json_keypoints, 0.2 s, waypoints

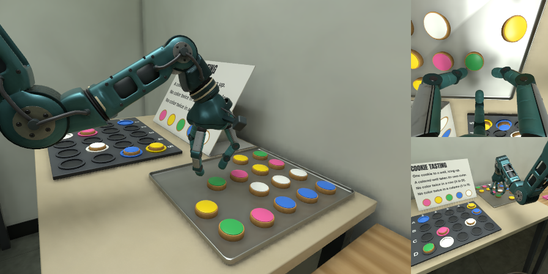R 505 -150 55, 0 0 -100, -79 61 0, 53, tips 0 -35 152, 31 18 152, -30 17 152. Base. Camera 140 -502 296, 67 66 -33, 72 -70 5
{"arm": {"points": [505.5, -150.6, 174.5, 534.3, -172.3, 54.4, 476.5, -127.7, 54.7], "thumb": [0.0, -35.0, 152.5], "index": [30.5, 17.6, 152.2], "middle": [-29.6, 17.1, 152.2]}, "base": [0.0, 0.0, 0.000]}

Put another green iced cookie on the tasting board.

{"arm": {"points": [511.6, -171.4, 169.1, 539.5, -194.9, 49.2, 483.8, -148.8, 49.1], "thumb": [0.0, -34.6, 152.5], "index": [30.8, 17.7, 152.5], "middle": [-29.6, 17.1, 152.6]}}
